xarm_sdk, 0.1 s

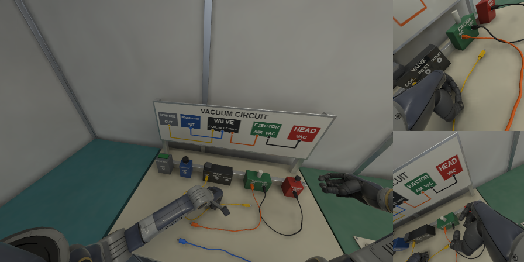R 473 -338 274, 25 78 -57, 83 -48 -29, 14, tips 17 26 106, 17 68 108, 7 44 74, -10 40 66, -21 40 59. L 465 -17 -2, -5 -13 -99, -92 40 -1, 0, tips 17 -40 106, 19 -50 107, 7 -45 62, -10 -43 56, -22 -42 51. Base. Camera 120 17 682, 80 17 -57, 21 -98 0
right.set_servo_cartesian([473.4, -338.2, 274.0, -153.3, -50.2, 39.0])
right.set_gripper_position(128)
right.move_thumb(16.8, 26.1, 105.9)
right.move_index(17.4, 67.6, 107.8)
right.move_middle(6.7, 43.5, 74.3)
right.move_ring(-10.2, 40.2, 65.7)
right.move_little(-21.1, 39.6, 59.0)
left.set_servo_cartesian([464.5, -16.6, -1.9, -179.5, -7.7, -113.5])
left.set_gripper_position(0)
left.move_thumb(17.3, -40.3, 106.0)
left.move_index(19.5, -49.6, 107.2)
left.move_middle(6.7, -45.0, 62.3)
left.move_ring(-10.1, -42.8, 55.8)
left.move_little(-22.0, -41.7, 51.3)
base.move(0.0, 0.0, 0.0)

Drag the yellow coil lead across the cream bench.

right.set_servo_cartesian([473.5, -338.0, 274.0, -153.3, -50.1, 39.0])
right.set_gripper_position(123)
right.move_thumb(16.7, 26.0, 105.9)
right.move_index(17.4, 66.9, 107.7)
right.move_ring(-10.3, 40.6, 65.6)
right.move_little(-20.8, 39.6, 59.1)
left.set_servo_cartesian([453.7, 4.5, -3.4, -180.0, -8.0, -112.9])
left.move_thumb(21.2, -61.6, 90.6)
left.move_index(24.5, -30.6, 92.0)
left.move_middle(6.7, -44.7, 62.8)
left.move_ring(-10.0, -42.7, 55.8)
left.move_little(-21.5, -42.0, 51.5)
base.move(-0.1, 0.0, 0.0)
